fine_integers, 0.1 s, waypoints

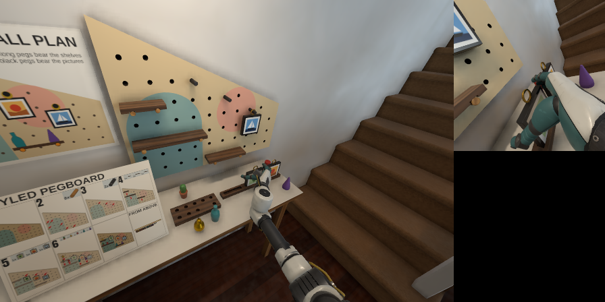R 624 -520 101, 94 -4 -35, 2 -99 16, 96, tips 15 -21 118, 21 114 120, 4 115 121, -13 115 117, -28 110 98. Base. Head -30 27. Camera 132 -50 645, 71 -44 -55, -49 -87 6
62419,-52020,10102,24779,1607,17228,9600,1534,-2063,11806,2122,11423,11970,357,11459,12063,-1257,11543,11677,-2791,11013,9820,0,0,0,-5181,4723

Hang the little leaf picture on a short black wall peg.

62396,-52051,10087,24744,1498,17182,9600,1534,-963,12406,2122,10023,12570,357,10259,12563,-1257,10343,12177,-2791,10113,10420,-32,73,-3,-5017,4829
